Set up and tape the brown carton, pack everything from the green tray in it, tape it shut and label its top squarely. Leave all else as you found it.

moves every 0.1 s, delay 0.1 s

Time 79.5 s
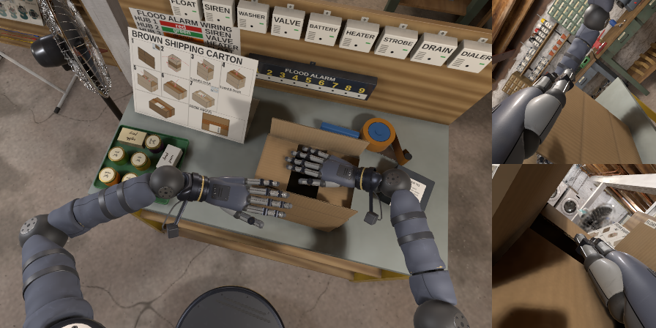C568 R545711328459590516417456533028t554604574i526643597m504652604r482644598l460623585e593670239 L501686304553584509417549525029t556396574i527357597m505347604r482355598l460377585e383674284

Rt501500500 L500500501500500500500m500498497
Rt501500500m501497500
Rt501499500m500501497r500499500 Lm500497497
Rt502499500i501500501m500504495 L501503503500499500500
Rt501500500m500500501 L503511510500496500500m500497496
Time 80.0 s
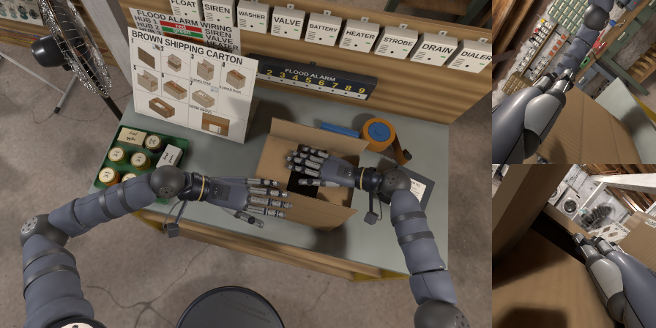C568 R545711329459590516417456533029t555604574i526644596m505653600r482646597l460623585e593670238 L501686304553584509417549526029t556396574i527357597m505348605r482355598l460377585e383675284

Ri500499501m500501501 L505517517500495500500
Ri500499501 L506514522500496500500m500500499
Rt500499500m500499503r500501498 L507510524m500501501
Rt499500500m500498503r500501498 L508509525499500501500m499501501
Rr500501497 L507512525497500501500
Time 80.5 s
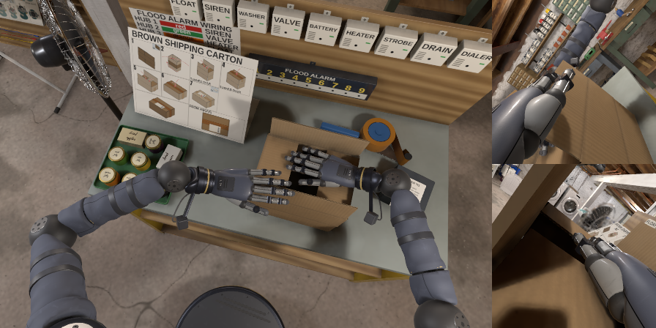C568 R545711329459590516417456533031t556604574i527644597m505655599r482644598l460623585e593670238 L504692313553584512416550521030t556396574i527357597m507345600r482355598l460377585e387678285

Rt501500500r500501497 L507516523496499502500m496504505
R502500501500499499500r501501496 L506518519496499502500m495504506
R504493505500496499500t499501500r501502495 L503515511
R510486505499495499500t499501500r501502495 Lm494506507
R523481498496498501500r500501499 Lm493506507
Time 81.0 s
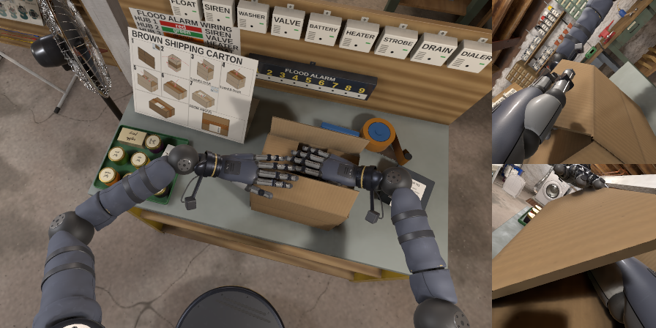C568 R546710329460590515415457531030t557604574i527644597m504654601r482645596l460623585e592668240 L507697323553585507416551519032t556396574i527357597m508342596r481355597l460377585e395681288

R534477490494502502500t501499500r500498503e515484493 Lm493507508
R538474484492504504500t501500500r500498504e519483487 Lm493508509
R533469484491506506500t500500501 L500508500498499503500m493509510r502500501
R522464488491510508500 L501513504495499504500m493509510
R510463495493516507500t499500500 L502520506492499505500m493510510
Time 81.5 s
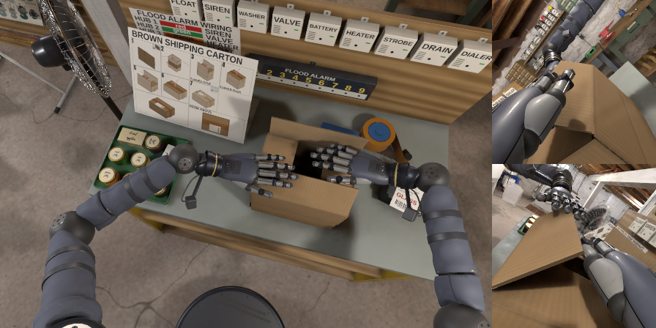C568 R561696323455589507419456539030t557604574i527643597m504654602r483645597l460623585e599661236 L507697323553585507416551519031t556396574i527357597m506343597r481354597l460377585e395681288

R501469507497522504500 L502527506492499505500m493510511r503503503
R496477518499524500500t500500499e513488484 L501527504493499504500r503504504
R493489525498519497500t499501500e503487503 L500523502495499504500
R493499530497513494500e494489516 L499518500m498511511r503499499
R493504533497511493500t498501500e490489522 L499517500498500503500m498511512
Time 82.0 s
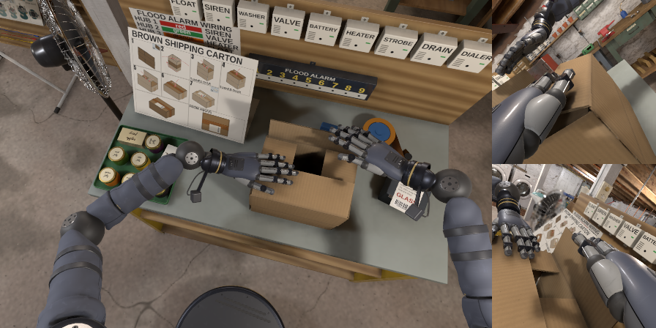C568 R562682328455588517441457568030t557603574i527643597m504654602r483645597l460623585e606655228 L508706325550587496414550512030t556396574i527357597m501345599r481357600l460377585e400684288

R493507525498510494500t501500500e493490516 L499515500498500503500m499511511r503498498
R493513501499506496500t501500500e503496497 Lm500510510r502499498
R492517480t500499500 L499503498t502501501r499500499
R493513474t501499500 L499499498m501507507r498500500
R493509477t499500500 L499497497
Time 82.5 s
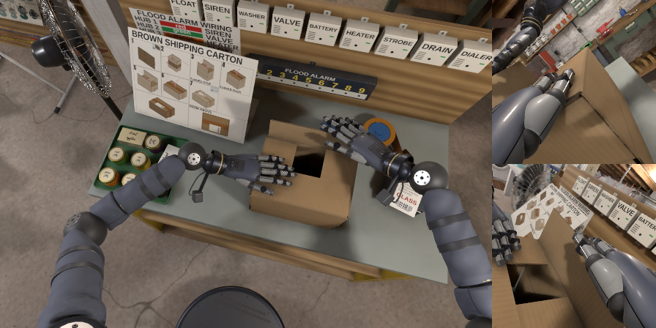C568 R559687334465592519448464577030t556604574i527644596m504654602r483645597l460623585e606652231 L508710325548587494413549511028t556396574i527357597m499349604r484355597l460377585e401685288

R493510478 L497498493t498499500m502505505
R492513476t499501500 L495501489m503504504
R492517474i502496505 L494503486499500502500m503503503
R492522475i503495506 L495504486498500502500m503503503
R493528479i503495507 L497506491m503502502
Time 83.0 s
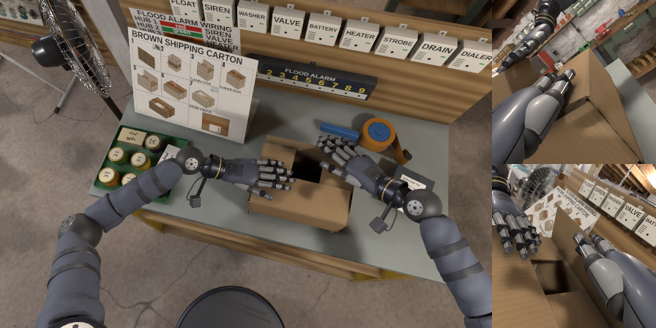C568 R555691322464591521449462577033t556604574i525649590m505654601r483645597l460623585e611654219 L507709321547588494413548511028t556396574i527357597m502350605r482355597l460377585e398684286

R494532484499499498500t501500500i503493508m500499502e502507489 L499507497m504502502
R495533490501499498500i502493509e500508493 Lm504502503
R497531494502499498500i501492510 L500505500
R499528496502499497500i500493508m499499501 Lm504504504
R500519499501499498500t499500500i499491510 L500499498m503503503
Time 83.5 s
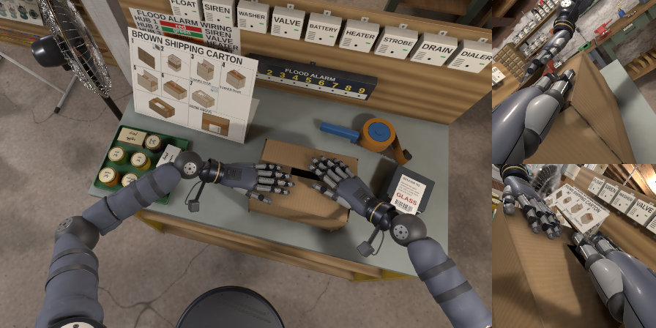C568 R552704314466591525448460575031t556604574i529646594m505654602r483645597l460623585e612658213 L506710319548588493413548510029t556396574i527357596m504346602r483354596l460377585e396685285

R500499501498499499500i498491510 L499487498i500499500r500502502
R502481504494499499500m499498502l500499501 L499475497i500500501m503504504
R504470510493499499500i498490510m500498501l500500501 L498470494502500500500r501502503e490484507
R505464515494499500500m501501498 L496470489502500500500m499499499r500502503l500499499
R506460520496500500500i499495505m501504496e498480520 L495470484m497497497
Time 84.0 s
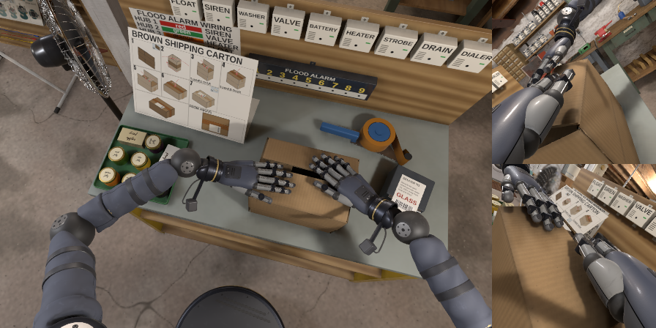C568 R553699316465591523448461576026t555604574i527640600m504650606r482645597l460622585e612656214 L505702317547588494413548510028t555396574i527356597m507350606r483354596l460377585e394681287

R506459521497500500500i500496504m501504496e497480519 L495469482m497497497
R505462515i500504497m500503496l500501499e497484515 L495468483r500500499
R502468508i501507493m500503496e499486508 L496471487m500499499r500499499
R502477504i501507492m500502497 L497478491
R501487502i500504495l500501499 L499486494
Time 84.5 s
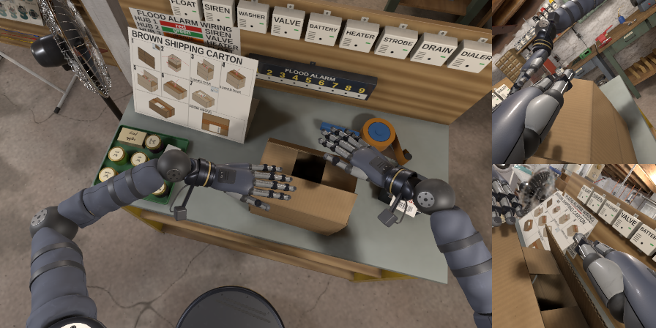C568 R555679324465592518447464577027t555604574i526639602m505652604r483645597l460624585e611647223 L503685309547588495413547511029t555396574i527357597m504347602r482356598l460377585e388673289

R500495502i500502498 L500493498
R500499501m500502498 Lr500500499
Rm500503496
Rm500502498 Lr500500499
R501497501502503501500m500502497 L500500503498498500500
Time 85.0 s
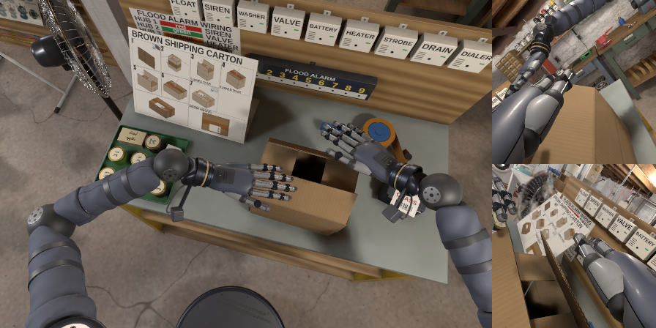C568 R556675325465592518447464577029t555604574i527643597m505653603r483645597l460624584e611646223 L502682308547588494413547511029t555396574i527357597m505346602r482355598l460377585e388672289

R506490505507511502500 L504500514493490500500
R510483508510517504500m500501498 L507499525489483499500
R511480508511518506500m500499501 L508499529488481498500
R509482506511516506500 L507499529487481498500
R508484504510514505500m500499501 L506500529487480498500
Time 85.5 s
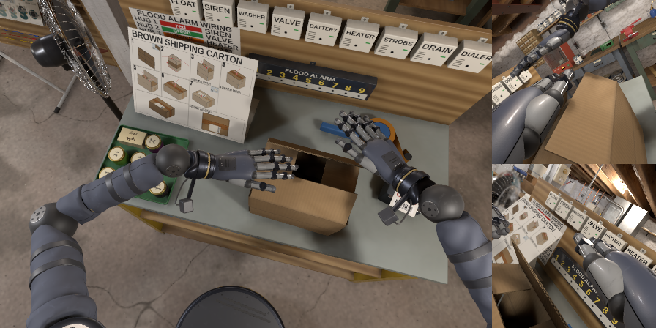C568 R559669329466586537467452581030t555604574i527643597m505654601r482645597l460624584e613643218 L505681317550587492414548485029t555396574i527357597m505346602r482355597l460377585e389672290

R507484504509512506500 L505500529487480497500
R506485503509511507500 L505500529487480497500
R507484502509511507500 L505500528486480496500
R509483501509511508500 L505499526486480495500
R510481501510512511500 L503500525485480495500
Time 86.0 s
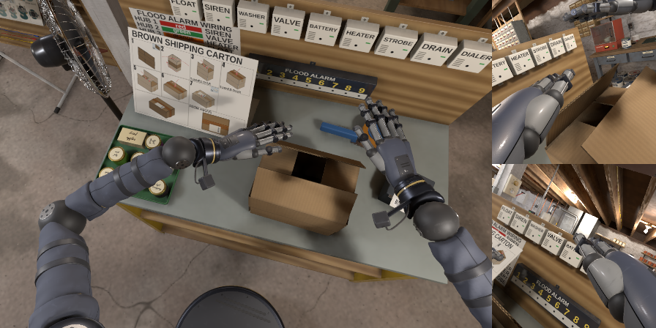C568 R563659331468574559492435576029t555604574i527643597m505653602r483645597l460624584e615647212 L508681332558581489430543443029t555396574i527357597m505346602r482355597l460377585e393673292

R511479500511513514500 L503501524484480495500
R513478498510514517500 L502501523483479494500
R514480496508514522500 L502501520482479493500
R514484495505514528500e481542499 L501502516481479492500
R513494494500513534500e480536501 L501503511479479491500
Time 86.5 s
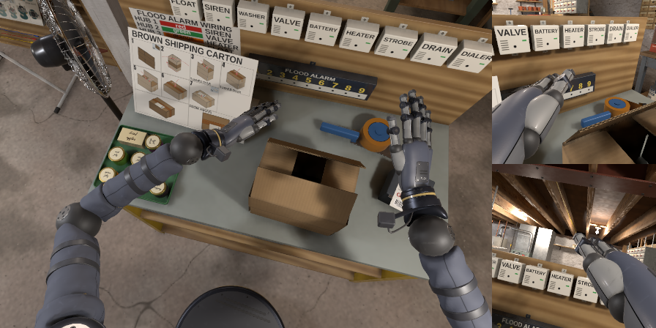C568 R570647331466552579530427561029t555604574i527643597m505653602r483645597l460624584e609668209 L510681345570571490462525411029t555396574i527357597m505346602r482355597l460377585e400679292

R510504493494511537500 L500504506478479491500
R505517492486507538500 L500506500477480491500
R499528491481504538500 L500507494475482491500
R494536490477503536500 L500507489474483492500
R490541489475501533500 L500508483475485493500
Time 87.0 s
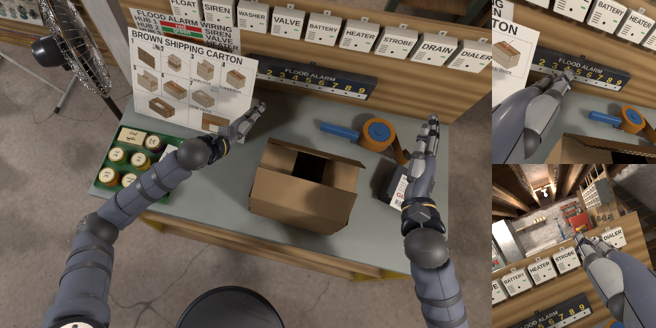C568 R574651327451537579577476559029t555604574i527643597m505653602r483645597l460624584e601682209 L511683348584553492500486401029t555396574i527357597m505346602r482355597l460377585e408688288

R487544487474500531500e500501497 L500509478475486494500
R485546485473499528500 L500509476475487495500
R483546482472498525500 L500509473475489496500e507509494
R482545481472498523500 L499510472476490497500e505508494
R482543480472499520500 L499510471477491498500
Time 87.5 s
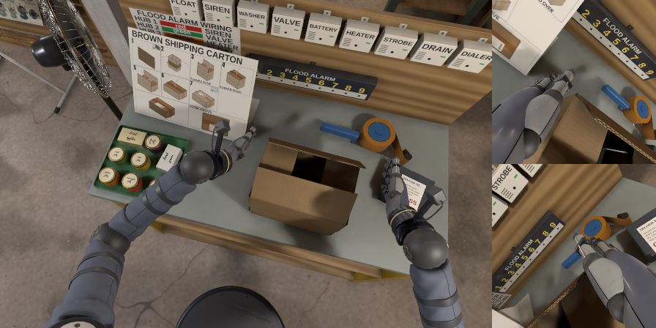C568 R566676318430537561570549551029t555604574i527643597m505653602r483645597l460624584e600684207 L511687336591540494521441422029t555396574i527357597m505346602r482355597l460377585e413695283

R484536482476499516500 L499508474480492499500
R491520489487499509500 L500504485488496500500
hold
hold
R500499501500499499500
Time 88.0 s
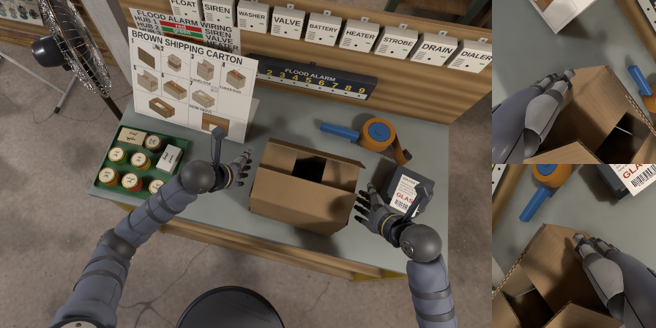C568 R559690311420536548554579530029t555604574i527643597m505653602r482645597l460624584e598686207 L511690326593537494527421445029t555396574i527357597m505346602r482355597l460377585e415698280

hold
R500500500
hold
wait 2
R500501501
hold
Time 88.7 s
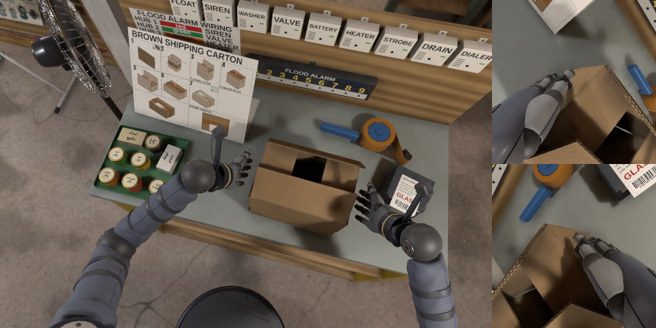C568 R559690311420537547554578531029t555604574i527643597m505653602r482645597l460624584e598686208 L511690326593537493527422444029t555396574i527357597m505346602r482355597l460377585e415698281

R500500500
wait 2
R497502500 L505502497
R493505500 L512505495
R491505501 L514505494
R491502502 L512502496
